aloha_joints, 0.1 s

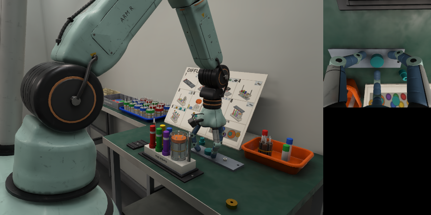R joints 0 27 113 0 30 -58, 428 1 24, 0 0 -100, 53 85 1, 58, tips 0 -37 146, 32 18 146, -33 19 146. Torso joints 232. Base. Camera -169 -441 360, 63 73 -25, 76 -65 0
[-0.001, 0.466, 1.973, 0.006, 0.530, -1.013, 0.41, 0.000, -0.037, 0.146, 0.032, 0.018, 0.146, -0.033, 0.019, 0.146, 0.232, 0.000, 0.000, 0.000]

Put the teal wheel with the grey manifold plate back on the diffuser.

[0.000, 0.465, 1.974, 0.006, 0.528, -1.014, 0.40, 0.000, -0.035, 0.146, 0.030, 0.017, 0.146, -0.031, 0.018, 0.146, 0.232, 0.000, 0.000, 0.000]
